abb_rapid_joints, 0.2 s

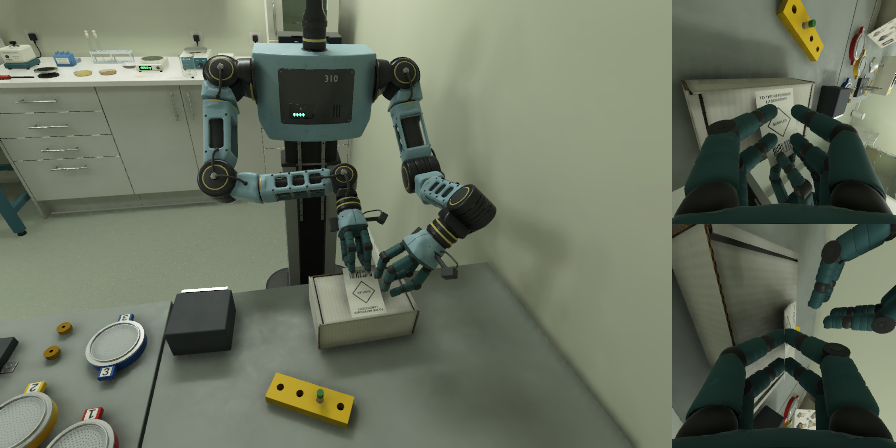R joints 46 9 -82 101 -11 -88 81, 500 59 926, 84 4 -53, 53 3 85, 0, tips 18 -4 129, 19 5 130, -19 5 130, -19 -4 129. L joints 38 8 -7 76 53 -98 115, 574 103 951, 10 -67 -74, 10 -73 67, 13, tips 18 15 131, 19 -14 131, -19 -15 131, -19 15 131. Torso joints 731. Base. Camera 1041 -94 1469, -78 14 -60, 15 99 4
T_ROB_R: MoveAbsJ [45.6,9.5,-82.4,101.1,-10.6,-87.6,80.6], vmax, fine, tool0;
T_ROB_R: g_MoveTo 0.0;
T_ROB_R: Set_thumb [18.4,-4.1,129.0];
T_ROB_R: Set_index [18.6,5.5,130.1];
T_ROB_R: Set_middle [-18.6,5.5,129.8];
T_ROB_R: Set_ring [-18.6,-4.2,129.2];
T_ROB_L: MoveAbsJ [38.2,8.1,-7.4,75.7,53.1,-97.8,114.7], vmax, fine, tool0;
T_ROB_L: g_MoveTo 13.1;
T_ROB_L: Set_thumb [18.3,14.8,131.2];
T_ROB_L: Set_index [18.6,-14.5,130.8];
T_ROB_L: Set_middle [-18.6,-15.1,130.9];
T_ROB_L: Set_ring [-18.6,14.7,130.9];
Set_torso [730.6];
Set_base [0.0,0.0,0.0];

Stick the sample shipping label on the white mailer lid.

T_ROB_R: MoveAbsJ [44.9,9.1,-81.2,99.8,-6.0,-87.3,79.4], vmax, fine, tool0;
T_ROB_R: Set_thumb [18.4,19.9,113.9];
T_ROB_R: Set_index [18.6,-33.5,95.1];
T_ROB_R: Set_middle [-18.6,-32.7,97.3];
T_ROB_R: Set_ring [-18.6,32.2,97.0];
T_ROB_L: MoveAbsJ [38.3,4.5,-10.2,74.5,50.7,-94.7,116.4], vmax, fine, tool0;
T_ROB_L: g_MoveTo 13.7;
T_ROB_L: Set_thumb [18.3,15.3,131.3];
T_ROB_L: Set_index [18.6,-14.8,130.9];
T_ROB_L: Set_middle [-18.6,-15.5,131.0];
T_ROB_L: Set_ring [-18.6,15.0,131.1];
Set_base [-0.1,0.0,0.0];
